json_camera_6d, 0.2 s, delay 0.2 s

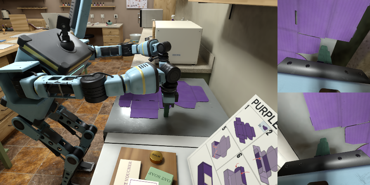R 129 103 810, -1 89 46, 7 -46 89, 0. L 161 -105 1194, 0 87 49, 6 -49 87, 0. Base. Camera 491, 0 -88 -48
{"right": {"position": [0.129, 0.103, 0.810], "rotation": [-0.998, -0.037, 0.056, 0.067, -0.459, 0.886], "gripper": 0.000}, "left": {"position": [0.161, -0.105, 1.194], "rotation": [-0.998, -0.032, 0.055, 0.063, -0.491, 0.869], "gripper": 0.000}, "base": [0.000, 0.000, 0.000]}

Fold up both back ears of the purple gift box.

{"right": {"position": [0.128, 0.108, 0.813], "rotation": [-0.998, -0.035, 0.057, 0.066, -0.459, 0.886], "gripper": 0.000}, "left": {"position": [0.160, -0.099, 1.198], "rotation": [-0.998, -0.031, 0.055, 0.063, -0.490, 0.869], "gripper": 0.000}, "base": [0.000, 0.000, 0.000]}
